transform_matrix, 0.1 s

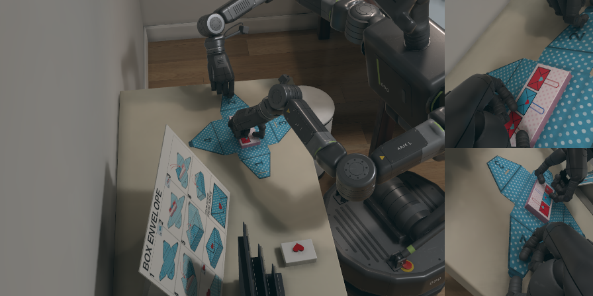R 459 -384 -1, 1 2 -100, 19 98 2, 13, tips 17 27 107, 17 67 109, 6 44 74, -10 40 66, -22 39 60. L 499 -172 11, 2 -2 -100, -76 65 -3, 17, tips 17 -24 106, 17 -69 108, 6 -43 75, -10 -40 66, -21 -39 60. Camera 1109 971 1352, -29 -62 -73, -89 45 -3
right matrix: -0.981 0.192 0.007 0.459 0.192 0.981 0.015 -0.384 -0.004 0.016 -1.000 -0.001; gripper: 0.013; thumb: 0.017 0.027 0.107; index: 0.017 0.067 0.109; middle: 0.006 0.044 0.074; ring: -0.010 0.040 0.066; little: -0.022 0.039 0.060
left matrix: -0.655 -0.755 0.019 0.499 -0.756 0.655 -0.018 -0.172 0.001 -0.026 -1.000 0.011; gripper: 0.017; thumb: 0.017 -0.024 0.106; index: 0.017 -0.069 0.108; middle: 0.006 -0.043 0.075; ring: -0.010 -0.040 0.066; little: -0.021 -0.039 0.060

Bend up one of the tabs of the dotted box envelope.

right matrix: -0.982 0.188 -0.009 0.460 0.189 0.981 -0.043 -0.381 0.000 -0.044 -0.999 0.000; gripper: 0.000; thumb: 0.017 0.033 0.104; index: 0.017 0.066 0.109; middle: 0.006 0.044 0.073
left matrix: -0.653 -0.757 0.018 0.499 -0.757 0.653 -0.014 -0.171 -0.001 -0.023 -1.000 0.003; gripper: 0.019; thumb: 0.019 -0.023 0.108; index: 0.016 -0.071 0.109; middle: 0.006 -0.044 0.075; ring: -0.010 -0.041 0.065
